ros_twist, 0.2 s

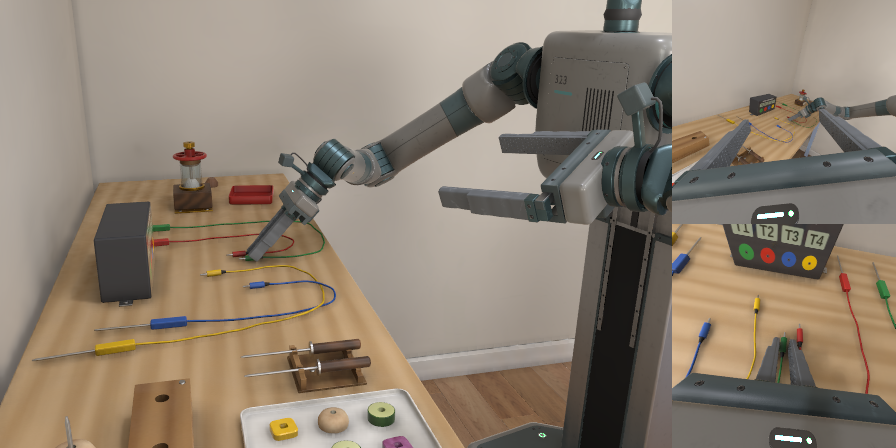R 676 -335 19, 66 -14 -74, -21 -98 0, 17. L 584 280 322, 30 -95 -12, -89 -33 33, 128. Base. Camera 1095 909 509, -42 -85 -31, -90 44 0

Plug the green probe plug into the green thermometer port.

right_twist: {linear: {x: 0.000, y: 0.000, z: 0.000}, angular: {x: 0.00, y: 0.00, z: 0.00}}
right_gripper: {position: 0.000}
left_twist: {linear: {x: 0.000, y: 0.000, z: 0.000}, angular: {x: 0.00, y: 0.00, z: 0.00}}
left_gripper: {position: 0.128}
cmd_vel: {linear: {x: 0.000, y: 0.000}, angular: {z: 0.00}}
